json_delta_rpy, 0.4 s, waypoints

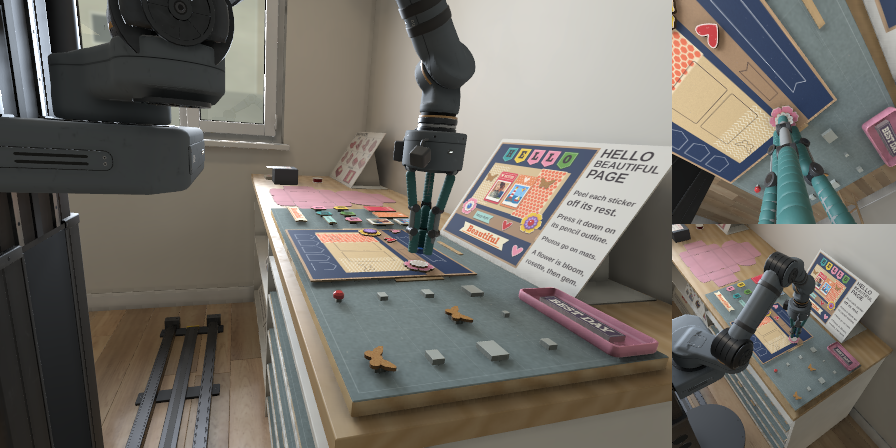R 534 -8 65, -1 -1 -100, 100 1 -1, 15. Base. Camera 218 -562 251, 26 93 -25, 97 -25 7

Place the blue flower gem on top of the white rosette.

{"arm": {"position": {"x": 0.0, "y": -0.1, "z": -18.4}, "rotation": {"roll": 0.3, "pitch": -0.6, "yaw": 0.0}, "grip": 0.08}, "base": {"forward": 0.0, "left": 0.2, "turn_left": 0.0}}
